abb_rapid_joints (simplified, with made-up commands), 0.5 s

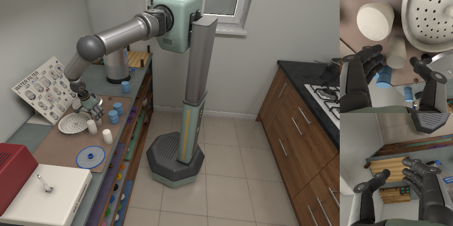R joints 141 66 -136 116 -84 17 27, 438 -401 1222, 0 -1 -100, -28 96 -1, 25, tips 0 -23 145, 23 21 147, 0 21 146, -23 20 146. L joints 86 80 -126 96 -49 7 -82, 362 480 927, -3 -20 -98, 99 -12 -1, 57, tips 0 39 145, 23 -37 146, 0 -36 147, -23 -36 146. Torso joints 924. Base. Camera -417 1084 1723, 31 -69 -66, -90 -44 3
T_ROB_R: MoveAbsJ [141.2,66.3,-136.1,116.4,-84.0,16.8,26.9], v10, fine, tool0;
T_ROB_R: g_MoveTo 25.3;
T_ROB_R: Set_thumb [0.0,-22.5,144.9];
T_ROB_R: Set_index [23.0,20.8,146.7];
T_ROB_R: Set_middle [0.0,20.5,146.5];
T_ROB_R: Set_ring [-23.0,20.5,146.3];
T_ROB_L: MoveAbsJ [86.3,80.0,-126.3,96.4,-49.0,7.1,-82.1], v10, fine, tool0;
T_ROB_L: g_MoveTo 57.4;
T_ROB_L: Set_thumb [0.0,38.6,144.5];
T_ROB_L: Set_index [23.0,-36.8,146.3];
T_ROB_L: Set_middle [0.0,-36.5,146.6];
T_ROB_L: Set_ring [-23.0,-36.3,146.3];
Set_torso [924.1];
Set_base [0.0,0.0,0.0];

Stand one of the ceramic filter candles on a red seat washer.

T_ROB_R: Set_thumb [0.0,-22.3,145.0];
T_ROB_R: Set_index [23.0,20.6,146.6];
T_ROB_R: Set_middle [0.0,20.6,146.3];
T_ROB_R: Set_ring [-23.0,20.8,146.4];
T_ROB_L: MoveAbsJ [85.7,79.7,-126.4,96.1,-48.0,6.9,-82.1], v10, fine, tool0;
T_ROB_L: g_MoveTo 52.9;
T_ROB_L: Set_thumb [0.0,35.1,144.5];
T_ROB_L: Set_index [23.0,-33.3,146.3];
T_ROB_L: Set_middle [0.0,-33.0,146.6];
T_ROB_L: Set_ring [-23.0,-32.8,146.3];
